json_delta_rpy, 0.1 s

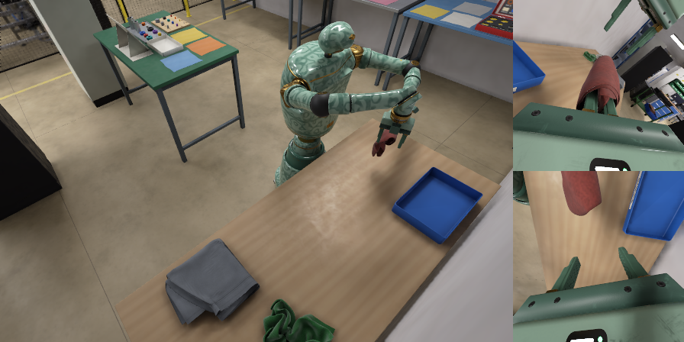R 555 -192 1151, 0 -2 -100, 94 33 -1, 71. L 510 -68 1075, 29 -95 -12, -83 -31 47, 5. Base. Camera 845 -1130 1975, -52 42 -75, 68 73 -6

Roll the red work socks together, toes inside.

{"left": {"position": {"x": -0.3, "y": 0.2, "z": -0.8}, "rotation": {"roll": -0.6, "pitch": 3.4, "yaw": 0.5}, "grip": 0.00}}
